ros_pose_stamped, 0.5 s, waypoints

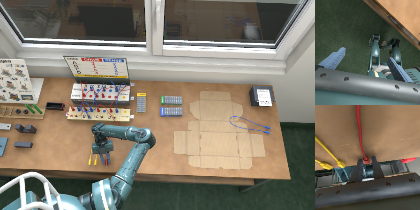R 305 -219 776, -67 10 -74, -15 -99 0, 23. L 226 271 1116, 0 0 -100, 0 -100 0, 110. Base. Camera -117 -360 2196, 42 -16 -89, -34 -94 1
right_pose: {position: {x: 0.3050, y: -0.2194, z: 0.7756}, orientation: {x: -0.930, y: 0.071, z: 0.360, w: 0.028}}
right_gripper: {position: 0.0226}
left_pose: {position: {x: 0.2255, y: 0.2708, z: 1.1163}, orientation: {x: 1.000, y: 0.000, z: 0.000, w: 0.000}}
left_gripper: {position: 0.1100}
base: {forward: 0.0000, left: 0.0000, turn_left: 0.000}

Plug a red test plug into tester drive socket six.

right_pose: {position: {x: 0.3050, y: -0.2194, z: 0.7736}, orientation: {x: -0.931, y: 0.070, z: 0.356, w: 0.030}}
right_gripper: {position: 0.0000}
left_pose: {position: {x: 0.2256, y: 0.2708, z: 1.1162}, orientation: {x: 1.000, y: 0.000, z: 0.000, w: 0.000}}
base: {forward: 0.0001, left: 0.0000, turn_left: 0.000}
